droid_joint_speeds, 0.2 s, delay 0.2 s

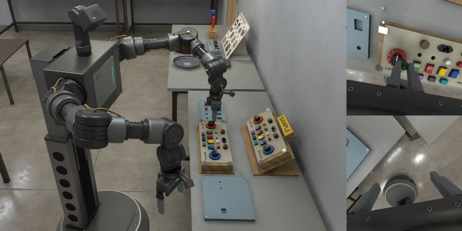R joints 114 46 -125 96 -71 14 -24, 535 -404 179, 0 0 -100, -32 -95 0, 110. L joints 99 25 -114 79 -72 12 -23, 599 253 119, -1 0 -100, 22 -98 0, 14. Torso joints 743. Camera 739 -1207 1069, -20 82 -54, 97 24 0

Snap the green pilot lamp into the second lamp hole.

[0.00, 0.00, 0.00, 0.00, 0.00, 0.00, 0.00, 0.00, -0.14, -0.32, -0.03, -0.39, 0.05, 0.05, -0.04, 1.00, 0.000]
